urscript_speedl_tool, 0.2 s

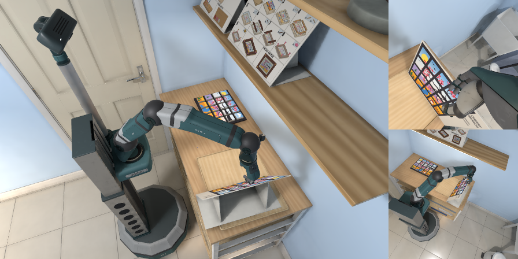R 168 878 511, -21 83 51, 40 55 -73, 35, tips 15 22 124, 22 72 125, 4 72 126. Base. Camera 1227, -4 76 65, 100 6 0

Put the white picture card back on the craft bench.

speedl(in_tool([-0.031, 0.258, -0.001, 0.18, 0.25, 0.64]), a=5)
rq_move(161)
set_thumb([0.000, 0.000, 0.000])
set_index([0.000, 0.000, 0.000])
set_middle([0.000, 0.000, 0.000])
set_base([0.000, 0.000, 0.00])
